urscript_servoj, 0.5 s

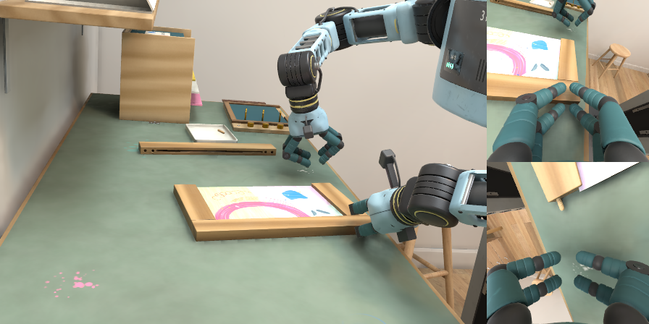R joints 68 62 -91 125 -95 92 -105, 292 -223 29, -33 -8 -94, 93 -21 -31, 17, tips 19 -16 109, 19 17 110, -19 16 109, -19 -16 109. L joints 9 72 -53 132 -81 31 -144, 274 70 33, 3 -84 -54, -97 -14 18, 4, tips 19 10 131, 19 -10 131, -19 -12 133, -19 10 132. Torso joints 672. Base. Camera 641 898 396, -16 -94 -31, -99 13 10
servoj([1.1884, 1.0738, -1.5894, 2.1731, -1.6534, 1.6064, -1.8241]) # right
rq_move(216) # right
set_thumb([0.019, -0.016, 0.109]) # right
set_index([0.019, 0.017, 0.110]) # right
set_middle([-0.019, 0.016, 0.109]) # right
set_ring([-0.019, -0.016, 0.109]) # right
servoj([0.1512, 1.2589, -0.9312, 2.3074, -1.4116, 0.5334, -2.5147]) # left
rq_move(246) # left
set_thumb([0.019, 0.010, 0.131]) # left
set_index([0.019, -0.010, 0.131]) # left
set_middle([-0.019, -0.012, 0.133]) # left
set_ring([-0.019, 0.010, 0.132]) # left
set_torso([0.672])
set_base([0.000, 0.000, 0.0000])

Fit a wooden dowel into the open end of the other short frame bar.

servoj([1.2671, 1.2583, -1.5235, 1.8775, -1.5651, 1.6362, -1.3074]) # right
rq_move(218) # right
set_index([0.019, 0.016, 0.109]) # right
set_middle([-0.019, 0.015, 0.109]) # right
set_ring([-0.019, -0.015, 0.109]) # right
servoj([0.1601, 1.2372, -0.9288, 2.2809, -1.4028, 0.5485, -2.5257]) # left
rq_move(247) # left
set_middle([-0.019, -0.011, 0.131]) # left
set_ring([-0.019, 0.011, 0.132]) # left
set_base([0.000, 0.000, -0.0003])
